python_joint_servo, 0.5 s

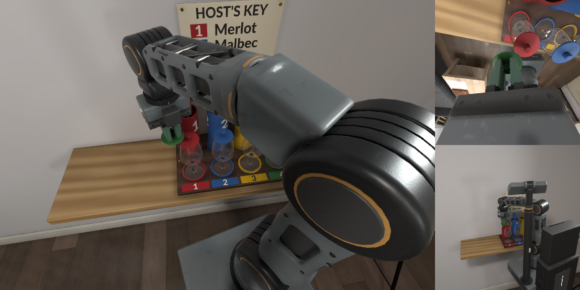R joints -22 -8 108 0 80 12, 365 122 238, 0 0 -100, 17 -99 0, 13. Torso joints 369. Base. Camera 11 139 592, 59 -23 -77, -36 -93 0
arm.servo_j([-0.378, -0.143, 1.887, 0.005, 1.400, 0.205])
arm.gripper.move(0.013)
torso.move(0.369)
base.move(0.000, 0.000, 0.000)

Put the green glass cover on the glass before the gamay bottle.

arm.servo_j([-0.002, -0.270, 1.975, -0.003, 1.444, 0.130])
arm.gripper.move(0.000)
